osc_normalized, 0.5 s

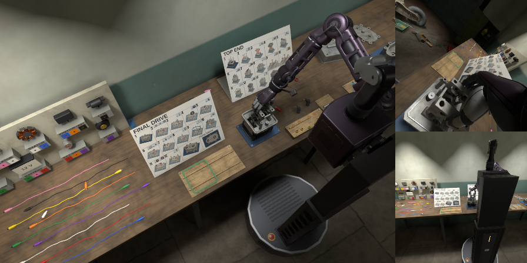R 383 49 214, -1 -1 -100, 0 100 -1, 66, tips 13 1 105, 18 79 105, 4 79 105, -10 79 102, -23 75 92. Base. Camera -154 648 1407, 44 -20 -88, -49 -87 -5

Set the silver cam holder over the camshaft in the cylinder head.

[0.002, -0.005, -0.149, 0.009, -0.010, 0.000, -0.27, 0.000, 0.000, 0.000, 0.000, 0.000, 0.000, 0.000, 0.000, 0.000, 0.000, 0.000, 0.000, 0.000, 0.000, 0.000, 0.000, 0.000, 0.000]
